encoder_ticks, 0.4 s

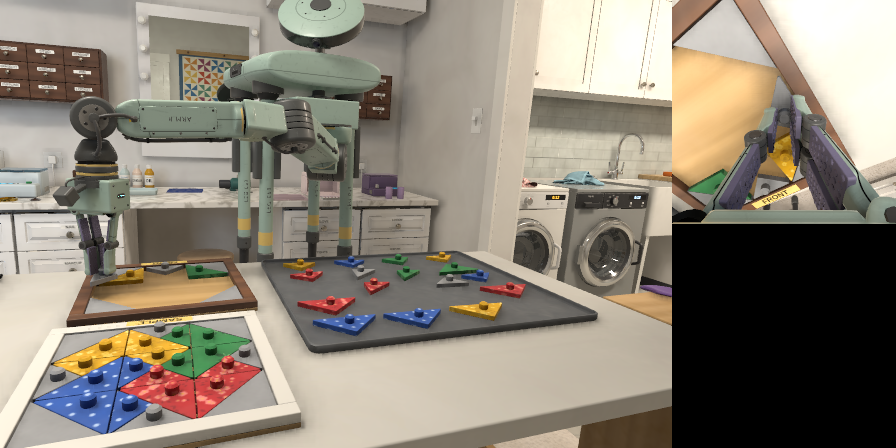R joints 34 105 103 58 71 87 -51, 526 -586 62, 1 0 -100, -63 -77 0, 13. Torso joints 606. Base. Camera 1373 -589 293, -86 47 -19, 47 88 4
2439,3246,3218,2711,2851,3043,1465,13,606,0,0,2048

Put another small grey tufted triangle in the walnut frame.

2438,3230,3228,2717,2857,3026,1438,0,606,0,0,2048
